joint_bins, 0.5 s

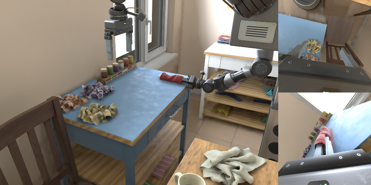R joints -12 -1 -2 74 5 27 43, 492 -258 785, 100 -6 0, -4 -74 -67, 8. L joints -40 134 26 112 -57 22 144, 468 426 1137, 0 0 -100, 0 100 0, 110. Torso joints 845. Base. Camera -41 1144 1385, 46 -78 -43, -86 -51 -1

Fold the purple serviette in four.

128 128 128 128 128 128 128 35 128 128 128 128 128 128 128 255 128 128 128 128
